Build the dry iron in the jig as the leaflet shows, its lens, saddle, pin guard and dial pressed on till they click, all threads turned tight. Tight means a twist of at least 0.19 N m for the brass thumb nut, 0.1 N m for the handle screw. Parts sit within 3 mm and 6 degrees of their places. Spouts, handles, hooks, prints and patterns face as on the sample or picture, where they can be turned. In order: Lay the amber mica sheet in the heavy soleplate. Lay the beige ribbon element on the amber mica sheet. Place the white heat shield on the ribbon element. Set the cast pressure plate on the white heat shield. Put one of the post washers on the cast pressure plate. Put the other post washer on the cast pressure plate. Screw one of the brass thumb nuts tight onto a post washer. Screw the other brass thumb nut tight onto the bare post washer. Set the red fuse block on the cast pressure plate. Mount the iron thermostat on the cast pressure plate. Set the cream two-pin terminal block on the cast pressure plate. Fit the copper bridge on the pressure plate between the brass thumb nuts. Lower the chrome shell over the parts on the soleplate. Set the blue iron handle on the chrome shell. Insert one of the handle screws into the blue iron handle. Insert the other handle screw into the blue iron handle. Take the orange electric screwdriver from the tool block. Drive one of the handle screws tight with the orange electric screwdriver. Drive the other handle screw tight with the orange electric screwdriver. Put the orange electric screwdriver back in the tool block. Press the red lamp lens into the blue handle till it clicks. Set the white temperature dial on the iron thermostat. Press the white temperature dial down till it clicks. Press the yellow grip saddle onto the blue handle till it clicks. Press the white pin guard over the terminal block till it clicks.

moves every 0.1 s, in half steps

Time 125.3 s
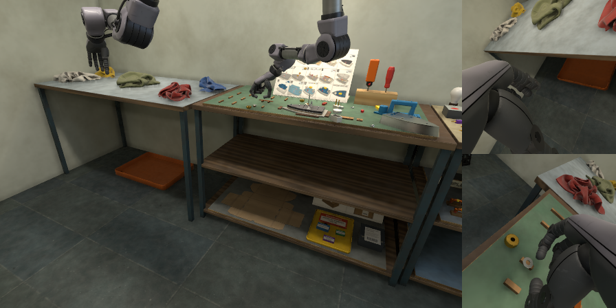C526 R537580575499600499407499536014t515526608i523567609m505543574r489540566l473537559e590514495 L364541542500600500547500412096t515512623i526395624m505394625r484394622l460398603e429501461

R472518519501516498500
R484510512501508498500
R492504506
hold
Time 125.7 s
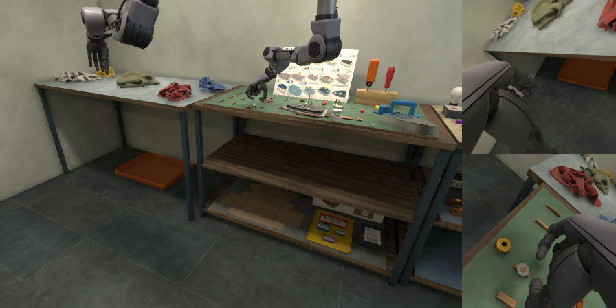C526 R534581577500600499409500541014t515526608i523567609m505543574r489540566l473537559e583515496 L364541542500600500547500412096t515512623i526395624m505394625r484394622l460398603e429501461

R500502500
hold
hold
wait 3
R502498501
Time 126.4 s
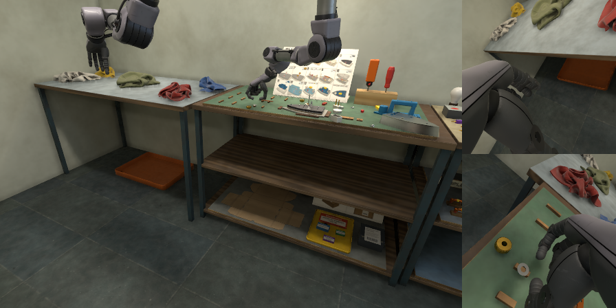C526 R534582578500600500409500541014t515526608i523567609m505543574r489540566l473537559e583515496 L364541542500600500547500412096t515512623i526395624m505394625r484394622l460398603e429501461

hold
hold
hold
R494510492
R487518486502502501500
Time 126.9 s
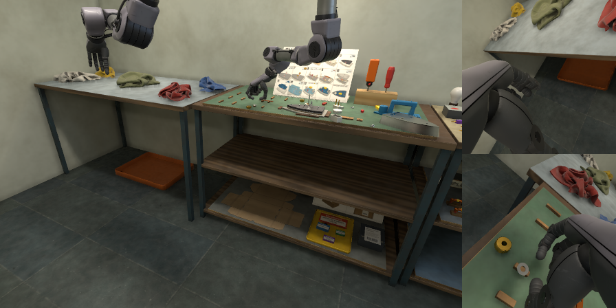C526 R534582577500600500409500541014t515526608i523567609m505543574r489540566l473537559e583515496 L364541542500600500547500412096t515512623i526395624m505394625r484394622l460398603e429501461

R486524485
R490522491
R497516497
R498512499
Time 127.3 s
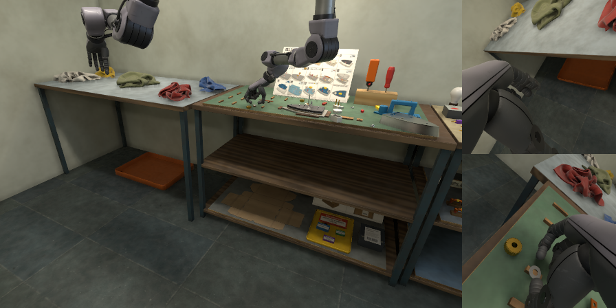C526 R532586575500600500409500541014t515526608i523567609m505543574r489540566l473537559e580515494 L364541542500600500547500412096t515512623i526395624m505394625r484394622l460398603e429501461

R498510499
R500508500
R500506500
hold
